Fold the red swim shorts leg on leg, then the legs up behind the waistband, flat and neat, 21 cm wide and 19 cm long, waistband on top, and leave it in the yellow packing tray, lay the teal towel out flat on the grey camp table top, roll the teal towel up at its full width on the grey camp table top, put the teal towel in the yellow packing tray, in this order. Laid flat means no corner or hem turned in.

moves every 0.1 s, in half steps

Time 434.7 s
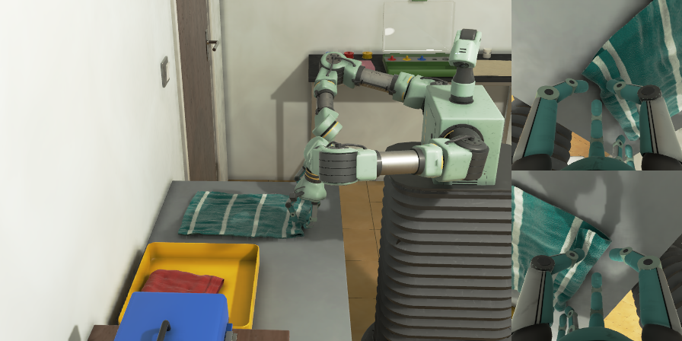C526 R539761731480598504596520480043t500471647i525515646m474515646e561674791 L530761688480598504404480518031t500525645i519489645m480489645e548681619

R502522499 L500522500m494497502
R502516499 L500516500
R500508500 Li501499500
hold
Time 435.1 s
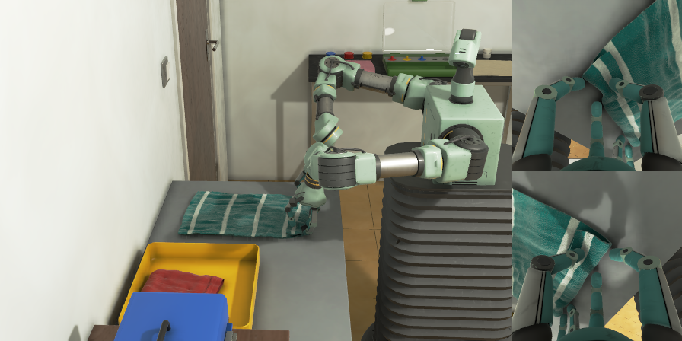C526 R538765731480598504596521480043t500471647i525515646m474515646e560677791 L530765688479598504404479518042t500530647i525486647m475486647e548684619

L504498501
hold
hold
L502498499
R502500501 L502500499
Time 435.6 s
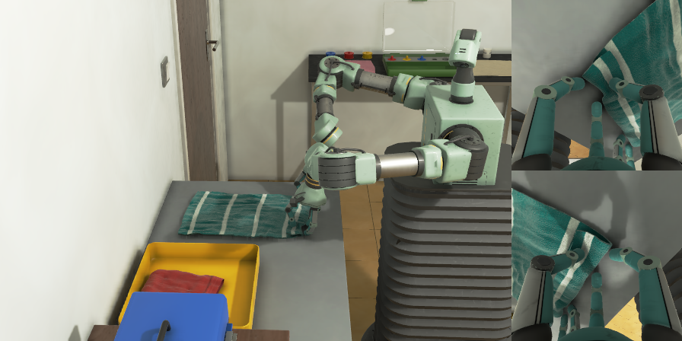C526 R538765731480598504596521480043t500471647i525515646m474515646e560677791 L530765688479598504404479518043t500530647i526485647m475486647e548684620

hold
R502502501 L500502500
R502502499
R502504499
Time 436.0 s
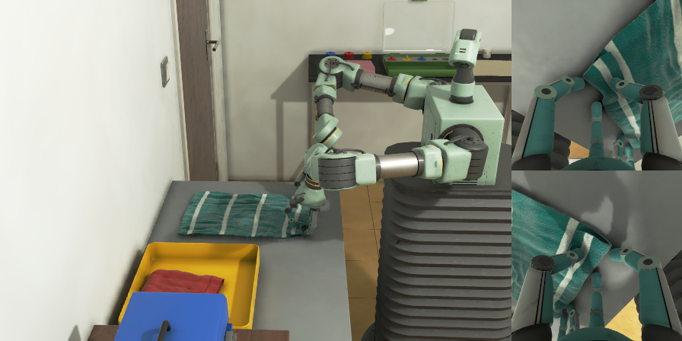C526 R538766731480598504596521480043t500471647i525515646m474515646e560677791 L530766688479598504404479518043t500530647i526485647m475486647e548684620

R500502500 L502500501
R500502500
R500502500 L502502499
hold
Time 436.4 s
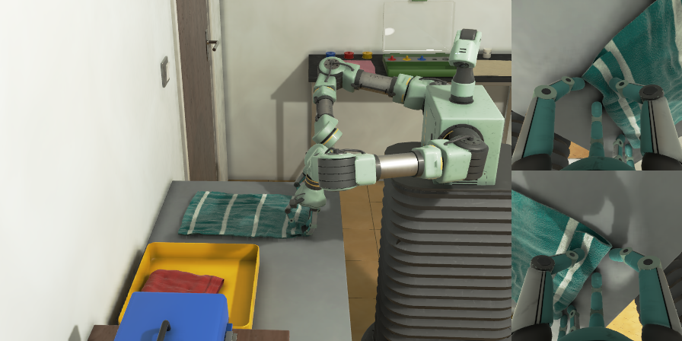C526 R538766731480598504596521480043t500471647i525515646m474515646e560678791 L530766688479598504404479518043t500530647i525485647m475486647e548684620

Ri500499501m500500501 L500502500
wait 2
Ri501500501
hold
Lm500499500
Rt500504500i496498500m504498500 Lt500496500i497502500m503502500
R499502502t500505500m505498500 L498500501t500495500i496502500m504502500
